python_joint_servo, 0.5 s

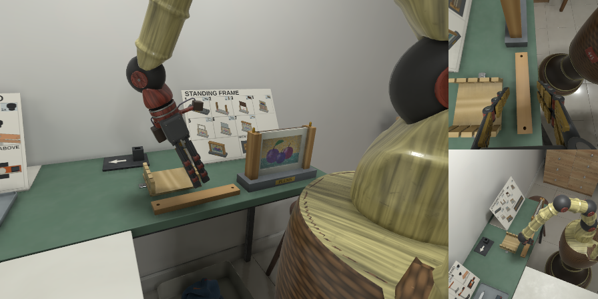R joints -16 17 35 98 -27 46 -35, 493 41 872, -12 -37 -92, -95 31 0, 66. Torso joints 217. Base. Camera 16 414 1163, 66 -67 -35, -71 -71 3
arm.servo_j([-0.279, 0.298, 0.605, 1.715, -0.463, 0.805, -0.604])
arm.gripper.move(0.066)
torso.move(0.217)
base.move(0.000, 0.000, 0.000)

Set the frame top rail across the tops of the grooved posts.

arm.servo_j([-0.280, 0.339, 0.581, 1.728, -0.476, 0.776, -0.584])
